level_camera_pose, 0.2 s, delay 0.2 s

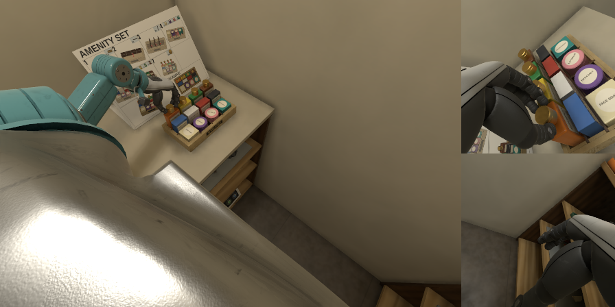R 313 737 -195, 0 100 0, 93 0 36, 96, tips 15 -12 123, 21 106 124, 4 106 125. L -211 500 501, -1 100 0, -58 0 -81, 26, tips 15 -26 123, 24 -68 125, 5 -68 125. Base. Head 40 58. Camera 1473, 0 85 53, 100 0 0
R578684201500600500593500536096t500500500i500500500m500500500 L447625375499600500442500419026t500500500i500500500m500500500 B500500500 E500500

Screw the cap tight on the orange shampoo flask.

L447625375500600500521500402027t500501501i500499500m501499501 E499500
